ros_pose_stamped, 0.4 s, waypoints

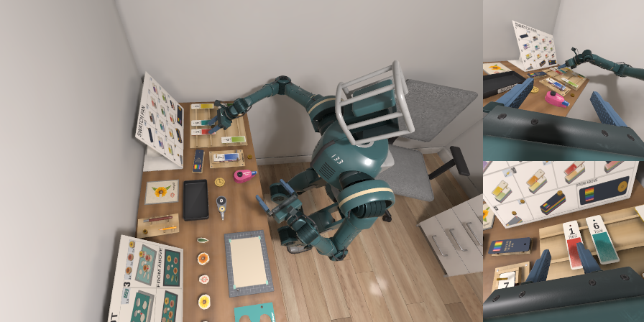R 580 -337 78, 71 0 -70, 1 -100 0, 51. L 361 104 186, 46 -89 -7, -88 -46 9, 110. Base. Camera 585 491 1004, -13 -54 -83, -99 12 7
right_pose: {position: {x: 0.5797, y: -0.3366, z: 0.0778}, orientation: {x: -0.922, y: -0.003, z: -0.388, w: 0.001}}
right_gripper: {position: 0.0507}
left_pose: {position: {x: 0.3606, y: 0.1036, z: 0.1860}, orientation: {x: 0.641, y: -0.351, z: 0.565, w: 0.382}}
left_gripper: {position: 0.1100}
base: {forward: 0.0000, left: 0.0000, turn_left: 0.000}

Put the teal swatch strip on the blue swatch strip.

right_pose: {position: {x: 0.6103, y: -0.4285, z: 0.0635}, orientation: {x: -0.914, y: -0.003, z: -0.406, w: -0.001}}
left_pose: {position: {x: 0.3605, y: 0.1036, z: 0.1861}, orientation: {x: 0.641, y: -0.351, z: 0.565, w: 0.382}}
base: {forward: -0.0002, left: -0.0001, turn_left: 0.000}
